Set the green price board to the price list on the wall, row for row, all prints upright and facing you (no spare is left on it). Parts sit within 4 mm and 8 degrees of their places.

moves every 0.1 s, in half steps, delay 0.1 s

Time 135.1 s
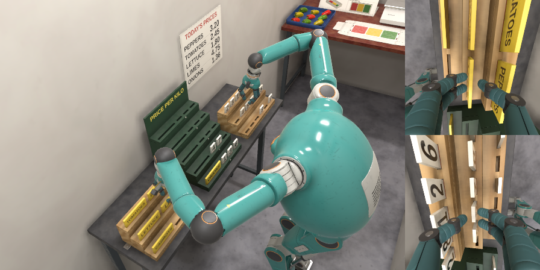C543 R539765590488599508585515449018t500482645i512517647m488517647e618695604 L448762443487599508416485553018t500518646i512483647m488483647e491707373

hold
R500502500t500504500i500495500m500495500 L500502500t500495500i500506500m500506500
R498510499i500494500m500494500 L500510500502498501500
R498522499498502499500t500505500 L500520500t500494500i500507499m500507499
R500526500t500505500i500494499m500494499 L500526500t500494500i500507499m500507499
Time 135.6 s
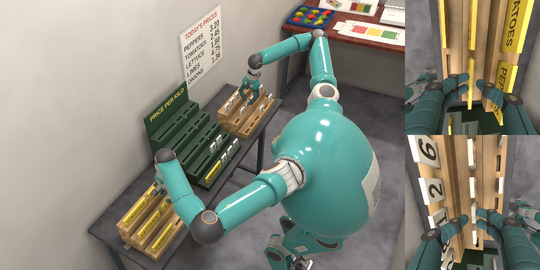C543 R539766589488599508584515448011t500485645i512513647m488513647e618695604 L448764443486599508416484552010t500514646i512487647m488487647e491707373

R500524500i500494500m500494500 L502526501t500495500i500506500m500506500
R500518500t500505500i500495500m500495500e496498499 L500520500t500495500i500505500m500505500
R500514500t500503499i500498499m500498499 L500516500t500497499i500502499m500502499
Rt500508496i500496497m500495497 Lt500494497i500504497m500504497
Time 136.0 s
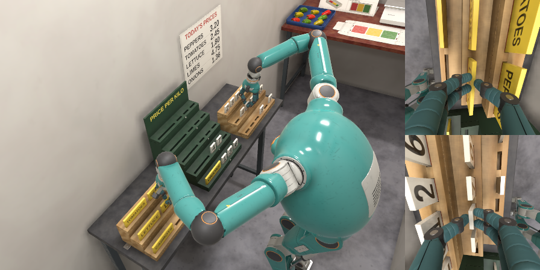C543 R539771589488599508584514448005t500487646i512509647m488509648e616695604 L447767444485599509416483552003t500511646i512491648m488491648e491707373

R497502500t500513493i500492495m500492495
R497492500m500491496 L501504498
R498478499t500512494i500491496m500490496 L501490498
R498464499t500512495i500491497 L500472500
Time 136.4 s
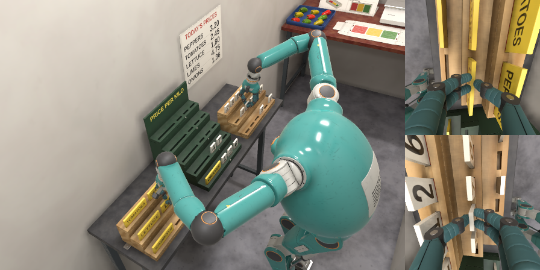C543 R539770589488599508584514448003t500489645i512509646m488509646e616695604 L447767444486599509416484552002t500510645i512491646m488491646e491708373

R497454500 L502458504
R495442496 L514456521500500497500t500498500i500502500m500502500
R491430485498500499500 L526462544499500494500t500497499i500502500m500502500
R476434463497500495500 L539474567499500492500t500499502i500501502m500501502e457526545
